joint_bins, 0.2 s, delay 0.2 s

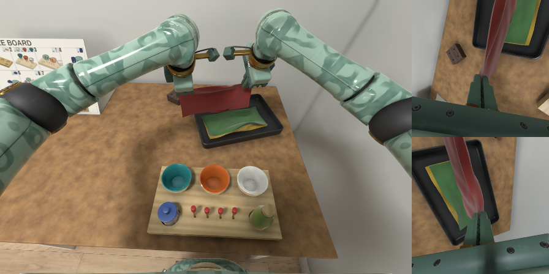R joints 82 25 -64 84 88 -105 -16, 639 -131 214, 45 8 -89, 88 16 45, 2. L joints 86 16 -72 86 91 -118 21, 604 70 215, 45 7 -89, -88 -14 -45, 2. Torso joints 314. Base. Head 0 52. Camera 151 0 544, 62 0 -78, 0 -100 0

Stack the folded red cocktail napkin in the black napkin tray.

126 128 131 116 120 141 109 10 128 115 126 108 116 136 122 11 128 128 128 128 128 128
